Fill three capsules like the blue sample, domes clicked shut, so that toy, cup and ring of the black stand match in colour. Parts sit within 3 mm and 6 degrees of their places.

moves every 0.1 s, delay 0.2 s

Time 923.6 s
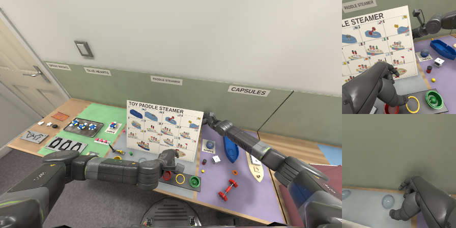C546 R542658385430567524533500595042t515508625i515585626m506544574r490540566l479539559e601606282 L505648309544590497494500400040t515491624i515416625m507456574r490459566l479461560e403606291 E499546

hold
hold
R492504502
R484509505
R479513507
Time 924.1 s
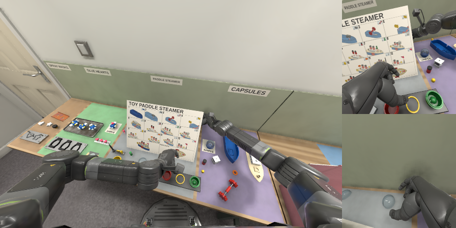C546 R541657384430567524533500595042t515508625i515585626m506544574r490540566l479539559e601606281 L505648309544590497494500400040t515491624i515416625m507456574r490459566l479461560e403606291 E499546

R478515508
R482515506
R489513504501500500500
R494510502
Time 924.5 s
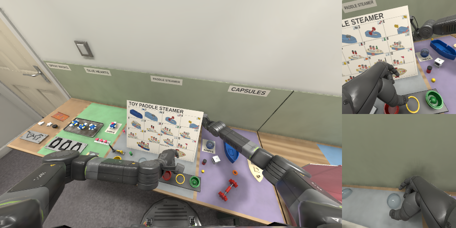C546 R533663388430567524532500595042t515508625i515585626m506544574r490540566l479539559e592610285 L505648309544590497494500400040t515491624i515416625m507456574r490459566l479461560e403606291 E499546

R497506500500500500500
hold
R499500499
hold
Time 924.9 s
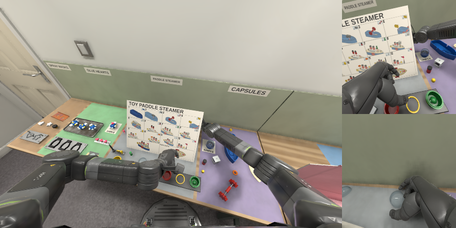C546 R530668389430567524532500595042t515508625i515585626m506544574r490540566l479539559e588612287 L505648309544590497494500400040t515491624i515416625m507456574r490459566l479461560e403606291 E499546

hold
Rt500501500i500499500
Rt500504500i500497500
R500499499
Ri500496500
Rt500503500i500496500
Rt500503500i500496500
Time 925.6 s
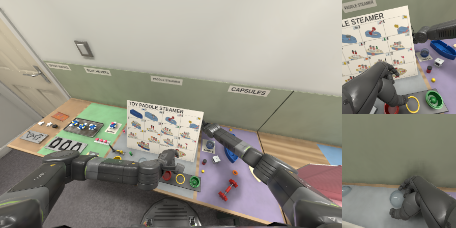C546 R530669389430567524532500595037t515511625i515583626m506544574r490540566l479539559e588612287 L505648309544590497494500400040t515491624i515416625m507456574r490459566l479461560e403606291 E499546

Rt500503500i500495500
Rt500503500i500495500
Rt500504500i500494500
Rt500501500i500498500
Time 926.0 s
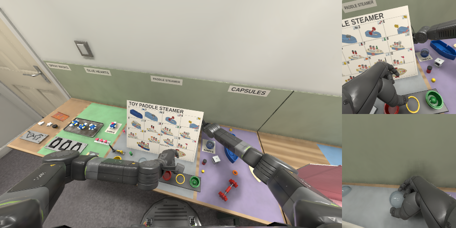C546 R530669389430567524532500595032t515514625i515577626m506544574r490540566l479539559e588612287 L505648309544590497494500400040t515491624i515416625m507456574r490459566l479461560e403606291 E499546

Rt500505499i500494499m500500499r500500499l500500499
Rt500510499i501490498m500500497r500500497l500500497
R499498499t500512499i501488498
R499492499m500500497r500500497l501500497
R501485499t500513498i501488498m500500497r500500497l501500498
R507479496m500500497r500500497l500500498
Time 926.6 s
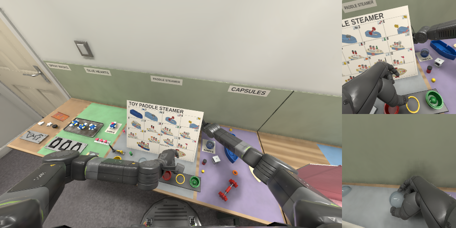C546 R530668389430567524532500595029t515515625i515574625m506544571r490540563l479540557e588612287 L505648309544590497494500400040t515491624i515416625m507456574r490459566l479461560e403606291 E499546

R513478491m500500497r500500497l500500498e522490492
R524487479500499500500e531489484
R531496467500497500500m500500497r500501497l500501498
R527495457500496501500
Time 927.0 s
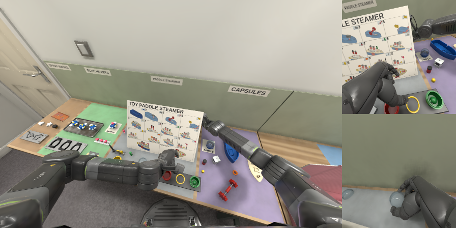C546 R534660386430567524532500595028t515516624i515574625m506544567r490540560l479540554e593610284 L505648309544590497494500400040t515491624i515416625m507456574r490459566l479461560e403606291 E499546

R520488451500496501500m500500497l500501498
R514485449500496500500m500501498r499501499
R511483449500496500500
R509482449500495500500
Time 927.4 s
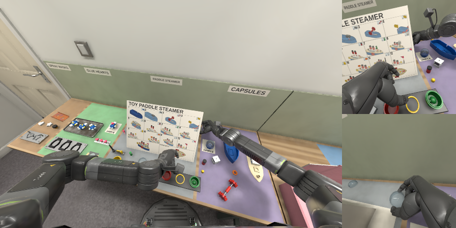C546 R545657367428567521528500596028t515516624i515574625m506544564r490541557l479541552e609606270 L505648309544590497494500400040t515491624i515416625m507456574r490459566l479461560e403606291 E499546

R507482449500495500500t501512499m500501499r500501499l500501499
R505483449500495501500
R504484449500495501500
R501487448500495500500
